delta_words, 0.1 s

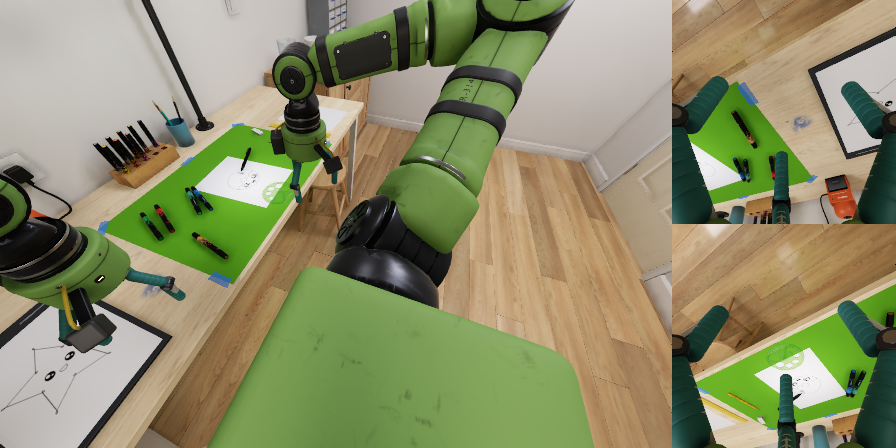R -60 352 399, 0 100 0, -36 0 -93, 100. L -305 354 124, 0 100 0, -36 0 -93, 102. Camera 550, 0 78 63, 100 0 0

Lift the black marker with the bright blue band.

R left 19 down 6 away 6 tipnear 1 cw 6 tipleft 3 close 35 L right 0
